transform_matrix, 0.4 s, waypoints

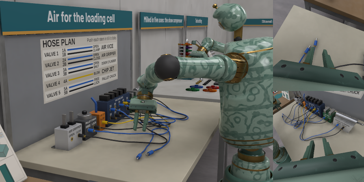R 434 -439 267, 44 63 -64, 82 -57 0, 28. L 416 396 110, -7 57 -82, 99 12 0, 28. Base. Camera -104 1609 532, 40 -90 -20, -92 -40 0
right matrix: 0.370 0.820 0.437 0.434 0.525 -0.573 0.630 -0.439 0.767 -0.004 -0.642 0.267; gripper: 0.028
left matrix: -0.102 0.992 -0.071 0.416 0.809 0.124 0.574 0.396 0.578 0.002 -0.816 0.110; gripper: 0.028
base: 0.000 0.000 0.000

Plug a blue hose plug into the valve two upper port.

left matrix: -0.103 0.992 -0.071 0.401 0.809 0.125 0.574 0.432 0.579 0.001 -0.816 0.053
